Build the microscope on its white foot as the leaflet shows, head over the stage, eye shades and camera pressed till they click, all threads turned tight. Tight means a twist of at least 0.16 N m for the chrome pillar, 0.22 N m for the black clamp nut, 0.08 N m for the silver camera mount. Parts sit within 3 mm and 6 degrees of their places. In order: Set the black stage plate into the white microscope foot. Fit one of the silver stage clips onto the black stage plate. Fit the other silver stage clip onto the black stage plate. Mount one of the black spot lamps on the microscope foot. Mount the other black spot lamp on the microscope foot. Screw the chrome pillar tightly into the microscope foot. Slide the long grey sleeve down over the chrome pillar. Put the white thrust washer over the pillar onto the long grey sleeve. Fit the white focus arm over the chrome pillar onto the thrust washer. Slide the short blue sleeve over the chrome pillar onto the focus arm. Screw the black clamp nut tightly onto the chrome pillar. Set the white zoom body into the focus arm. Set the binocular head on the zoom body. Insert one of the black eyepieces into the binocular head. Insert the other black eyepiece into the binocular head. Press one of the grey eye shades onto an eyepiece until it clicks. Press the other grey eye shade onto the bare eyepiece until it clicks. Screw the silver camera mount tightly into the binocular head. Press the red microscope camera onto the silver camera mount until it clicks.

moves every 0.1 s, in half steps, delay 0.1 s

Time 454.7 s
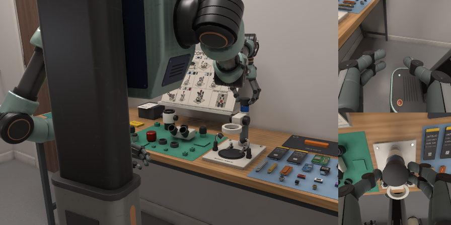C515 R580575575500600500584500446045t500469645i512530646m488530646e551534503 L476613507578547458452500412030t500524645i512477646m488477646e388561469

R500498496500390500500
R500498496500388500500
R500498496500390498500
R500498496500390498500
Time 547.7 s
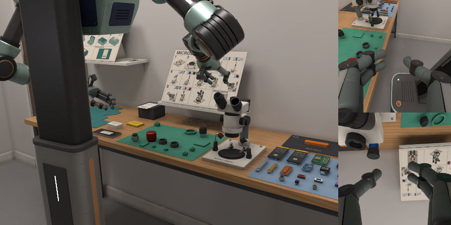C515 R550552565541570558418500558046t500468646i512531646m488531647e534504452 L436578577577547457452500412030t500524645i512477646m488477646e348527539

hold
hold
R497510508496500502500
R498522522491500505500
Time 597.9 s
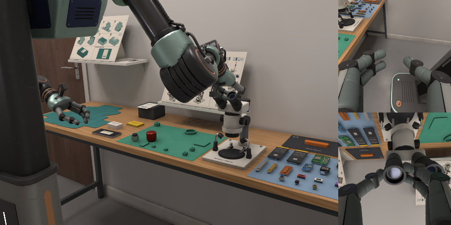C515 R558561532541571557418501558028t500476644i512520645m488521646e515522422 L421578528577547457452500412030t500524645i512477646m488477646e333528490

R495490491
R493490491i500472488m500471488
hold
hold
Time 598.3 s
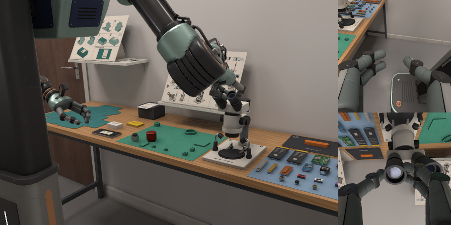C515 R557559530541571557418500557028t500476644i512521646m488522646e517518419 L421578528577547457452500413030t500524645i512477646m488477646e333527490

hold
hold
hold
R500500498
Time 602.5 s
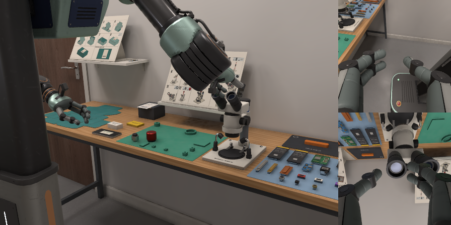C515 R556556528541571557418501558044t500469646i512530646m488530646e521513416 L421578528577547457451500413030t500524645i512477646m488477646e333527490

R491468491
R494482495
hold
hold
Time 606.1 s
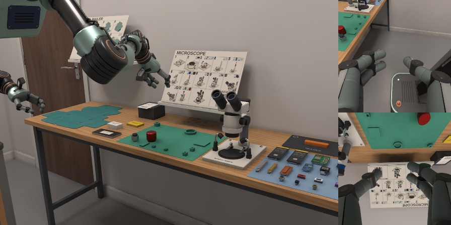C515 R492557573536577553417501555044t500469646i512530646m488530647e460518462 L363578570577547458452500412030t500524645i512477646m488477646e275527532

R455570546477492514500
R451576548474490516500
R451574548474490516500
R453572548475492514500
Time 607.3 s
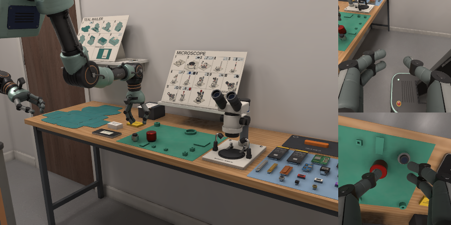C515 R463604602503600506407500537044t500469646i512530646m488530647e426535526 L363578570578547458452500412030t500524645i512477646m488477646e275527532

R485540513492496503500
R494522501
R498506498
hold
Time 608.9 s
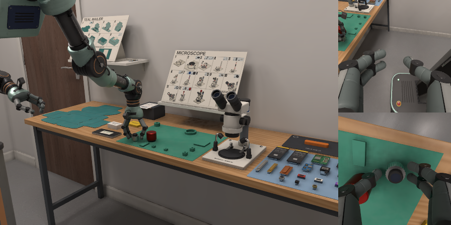C515 R459622604500600500407500536044t500469646i512530646m488529647e431528539 L363578570578547457452500412030t500524645i512477646m488477646e275527532

Rt500505500
Rt500505500i500496500m500494500
Rt500505500i500496500m500494500
Rt500505500i500496500m500494500
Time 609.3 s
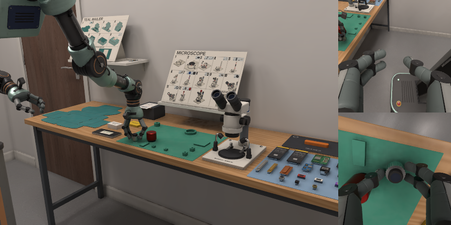C515 R459622605500600500407500536032t500475645i512524646m488523647e431528539 L363578570578547457452500412030t500524645i512477646m488477646e275527532

Rt500505500i500496500m500494500
Rt500500499i500496500m500499499
Rt500501499i500501500m500498499
Rt500506498i500497499m500494498
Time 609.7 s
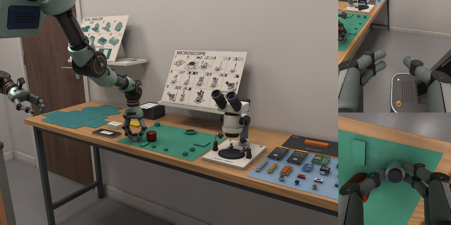C515 R459622605500600500407500536027t500476646i512521647m488520647e431528539 L363578570578547457452500412030t500524645i512477646m488477646e275527532

Rt500512496i500494498m500491497
Rt500515495i500491497m500488496
Ri500491497
Rt500513496
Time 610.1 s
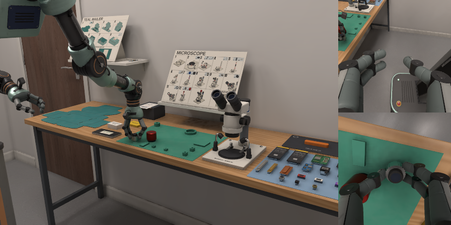C515 R459622604500600500407500536025t500479645i512521646m488519647e431528539 L363578570578547457452500412030t500524645i512477646m488477646e275527532

hold
hold
R500480500500498500500
R499460506500494500500
R498440518500486500500
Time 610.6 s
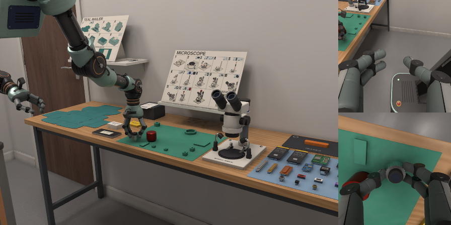C515 R459619605500600500406500534024t500479645i512521646m488519647e430529539 L363578570577547457452500412030t500524645i512477646m488477646e275527532

R497424528500478500500
R499410536500472500500
R498404542500466500500
R498402544500464500500
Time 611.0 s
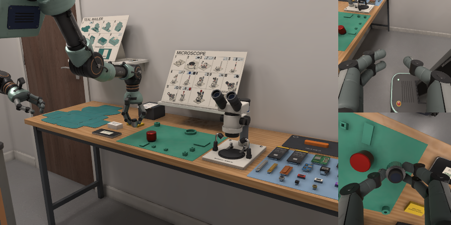C515 R459603611500600500402500518024t500479645i512521646m488519647e428528539 L363578570578547457452500412030t500524645i512477646m488477646e275527532

R498402544500466500500
R498404544500466500500
R498404542500466500500
R500400544500464500500
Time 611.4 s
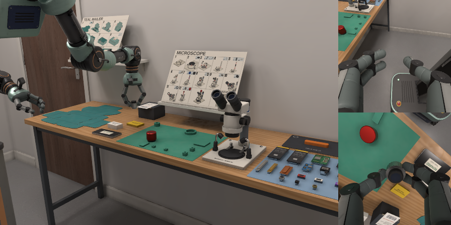C515 R458583621500600500400500492024t500479645i512521646m488520647e428524546 L363578570578547457452500412030t500524645i512477646m488477646e275527532

R498402544498464502500
R498404542498466502500
R498404542500466500500
R498406542500466500500
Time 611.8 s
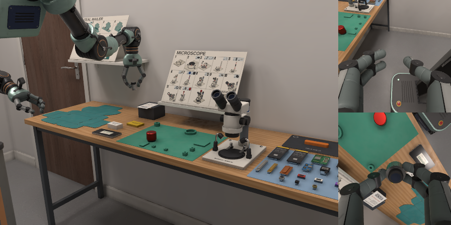C515 R458563631499600499406499467024t500479645i512521646m488520647e430514556 L363578570578547457452500412030t500524645i512477646m488477646e274527532

R498404544500466500500
R498406540500466500500
R497416534500470500500
R497434528500478500500
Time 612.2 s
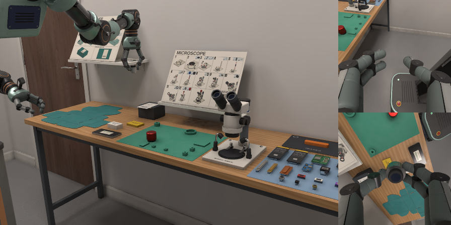C515 R458544640499600499417499445024t500479645i512521646m488520647e432501565 L363578570578547457452500412030t500524645i512477646m488477646e274527532

R498456518500486500500
R499478506502492502500
R500490500
R502498496500500500500
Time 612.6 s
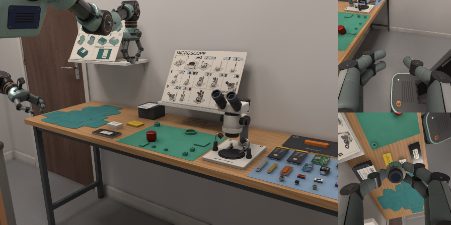C515 R457536644499600499422498437024t500479645i512521646m488520647e434492570 L363578570578547457452500412030t500524645i512477646m488477646e274527532

hold
hold
L500500498
R498506496e500508500 L500508498e502512502
R498524496e500524500 L500524498e502526502
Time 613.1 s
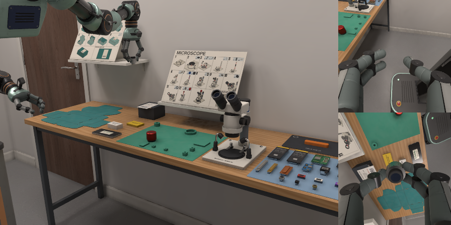C515 R458536644499600499422499437024t500479645i512521646m488519647e434492570 L363578570578547457452500412030t500524645i512477646m488477646e274527532

R500540496e500538500 L500540498e502540500
R500548498e502542500 L500548498e504546500
R500550498e502544500 L500550498e506548501
R500544498e500542500 L500544498e502544500
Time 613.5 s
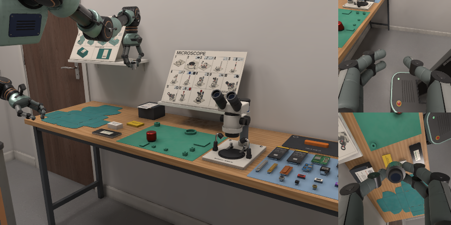C515 R458544644499600499422499437024t500479645i512521646m488519647e434499570 L363586570578547457452500412030t500524645i512477646m488477646e275534532

R500540496e502542500 L500540498e500544502
R500528496e502538502 L500530498e496540502
R500512496e502522502 Le496526502
hold
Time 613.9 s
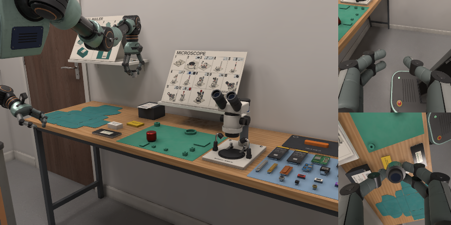C515 R458553644499600499422499437024t500479645i512521646m488520647e434508570 L363595570578547457452500412030t500524645i512477646m488477646e275543532

hold
hold
hold
L500500498
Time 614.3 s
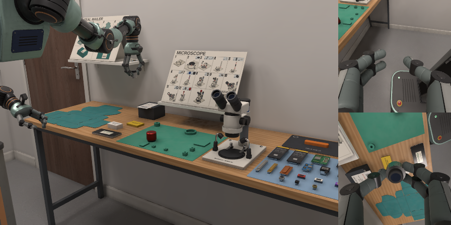C515 R458553644499600499422499437024t500479645i512521646m488519647e434509570 L363595570578547457452500412030t500524645i512477646m488477646e274544532

B500496498
B500487495
B499476491
B499465486
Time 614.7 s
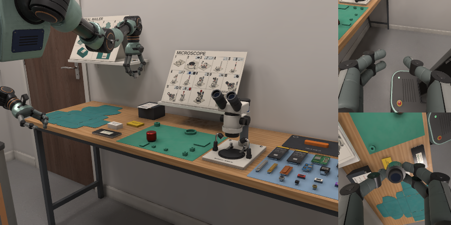C515 R460553642500600498422499438024t500479645i512521646m488520647e436509568 L365595569577546457451500413030t500524645i512477646m488477646e276545531

B498455482
B498447479
B498440476
B498435474
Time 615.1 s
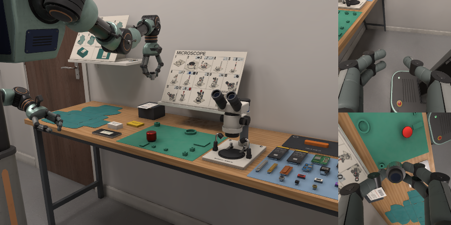C515 R485553625499600499418499442024t500479645i512521646m488520647e454510555 L386595558575547453446500416030t500524645i512477646m488477646e293545526

B497434474
B497432473
B497431472
Rt500512496i500490497 B497430471
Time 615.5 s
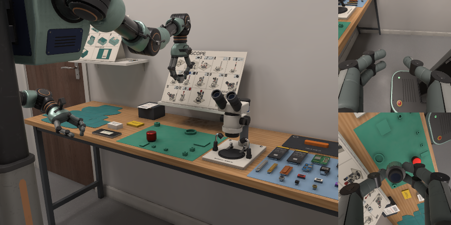C515 R518553600499600499414499449024t500479645i512521646m488519647e481509533 L414595540571547447440500420030t500524645i512477646m488477646e317544516

B497435473
B497437475
B498444478
B498453481
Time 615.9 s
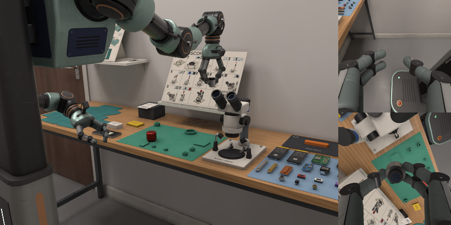C515 R549553572499600499410498455024t500479645i512521646m488519647e507509508 L440595521566547442434500425030t500524645i512477646m488477646e342544504

B499461484
B499470488
B500481492
B500492496
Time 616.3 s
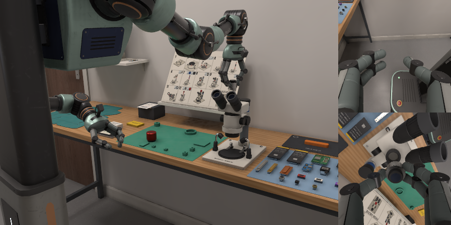C515 R564553555499600499409498459024t500479645i512521646m488519647e521509492 L453595509564547439431500428030t500524645i512477646m488477646e357544496

hold
hold
hold
hold
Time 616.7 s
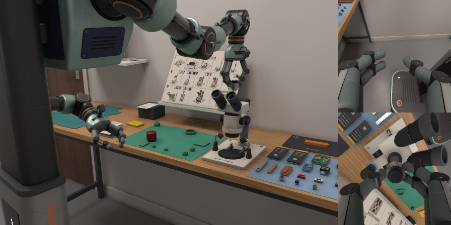C515 R565553555499600499408499460024t500479645i512521646m488519647e523509490 L454595509564547438430500428030t500524645i512477646m488477646e359545495

hold
hold
hold
hold
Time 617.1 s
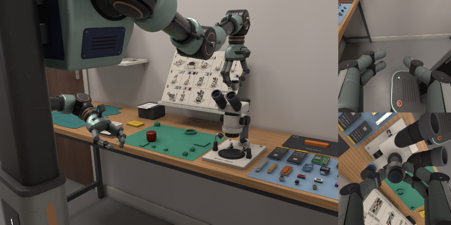C515 R565553555499600499408499460024t500479645i512521646m488519647e523509490 L454595509563547438430500428030t500524645i512477646m488477646e359545495

R500508498
R505518494
R505516494
hold
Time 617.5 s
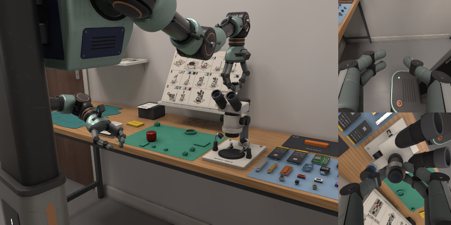C515 R566556555499600499408499460024t500479645i512521646m488519647e523510489 L454595509564547438430500428030t500524645i512477646m488477646e359545495

hold
hold
hold
hold
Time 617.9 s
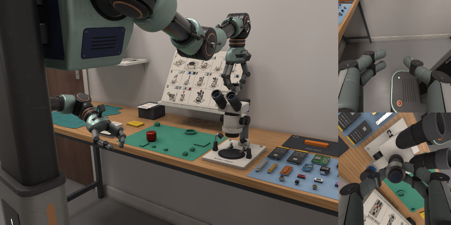C515 R566556555499600499408499460024t500479645i512521646m488519647e523510489 L454595509564547438430500428030t500524645i512477646m488477646e359545495

R500498496
hold
hold
R498498496
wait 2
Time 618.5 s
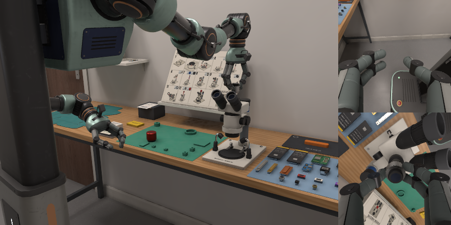C515 R566556555499600499408499460024t500479645i512521646m488519647e523510489 L454595509563547438430500428030t500524645i512477646m488477646e359545495

R496508496
R495520493
R495522493502500500500
R498516496
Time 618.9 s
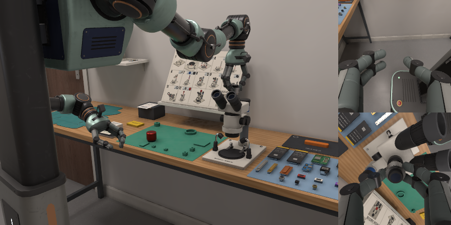C515 R565558554499600499408498460024t500479645i512521646m488519647e523511489 L454595509563547438430500428030t500524645i512477646m488477646e359545495

R500514498
R500514496
R498508496
hold
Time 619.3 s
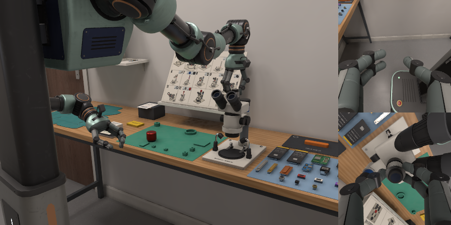C515 R565562554499600500408499460024t500479645i512521646m488519647e522513488 L454595509563547438430500428030t500524645i512477646m488477646e359545495

hold
R498502496500516500500
R498500496500536500500
R498500496500558500500
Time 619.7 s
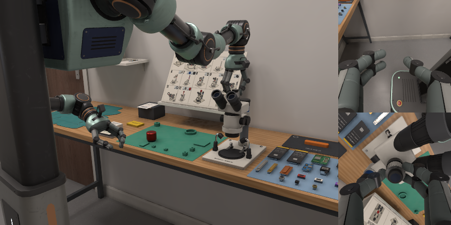C515 R565562554499600500406499467024t500479645i512520646m488519646e522513488 L454595509563547438430500428030t500524645i512477646m488477646e359545495

R500500496500576502500
R500500496502590502500
R499500494502600500500
R499500494500604500500
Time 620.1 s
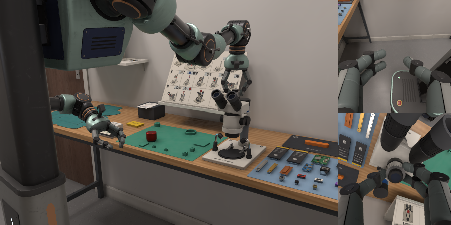C515 R565562554499600501403498524024t500479645i512520646m488519647e522514488 L454595509564547438430500428030t500524645i512477646m488477646e359545495

R498500496500604502500
R498500496500606502500
R499500494502608500500
R498500496502608500500
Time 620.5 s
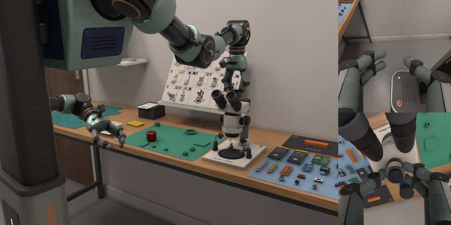C515 R565562554499600502446498584024t500479645i512520646m488519647e522515487 L454595509564547438430500428030t500524645i512477646m488477646e359545495

R496500496502608500500
R496500496500608502500
R498500496500606502500
R498500496500606500500
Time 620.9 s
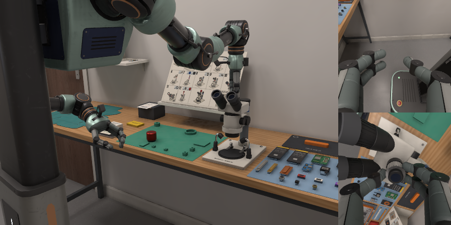C515 R565562553501600502521498598024t500479645i512520646m488519647e521517487 L454595509563547438430500428030t500524645i512477646m488477646e359545495

R496498496502606500500
R496498496502606500500
R498500498502606500500
R498500498500606500500
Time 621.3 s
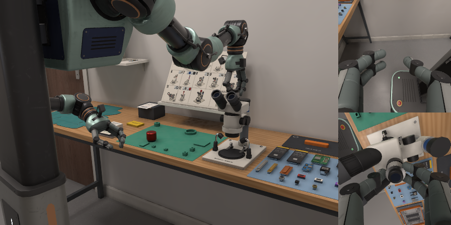C515 R565562553502600501583498555024t500479645i512520646m488519647e520517487 L454595509564547438430500428030t500524645i512477646m488477646e359545495

R498498498502606500500
R498498498502606500500
R498498498502606500500
R498498498500608500500t500510497m500490497
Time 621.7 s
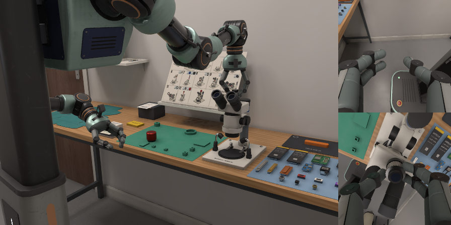C515 R565562554502600500598498481024t500479645i512520646m488519647e520516488 L454595509564547438430500428030t500524645i512477646m488477646e359545495

R498498498500606500500t500512497m500489497
R500498498502604500500
R500500498502608500500t500512496i500490496
R500500498502608500500
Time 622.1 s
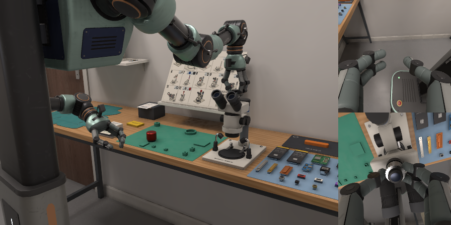C515 R565562554501600499557498418024t500478646i512520646m488519647e520515488 L454595509564547438430500428030t500524645i512477646m488477646e359545495

R500500498502604500500
R500498498500604500500
R500498498500600502500
R500498498500566500500
